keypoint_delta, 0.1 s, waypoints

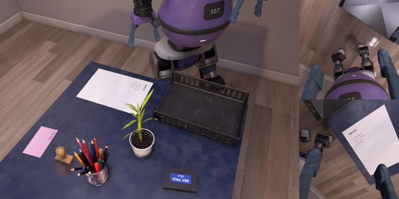R -23 564 829, 1 100 0, -93 1 -36, 100. L 358 460 836, 0 100 0, -92 0 -39, 100. Camera 807, 0 74 67, 100 0 0

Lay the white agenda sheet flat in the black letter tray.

R472521486510497476499501513 L500500500
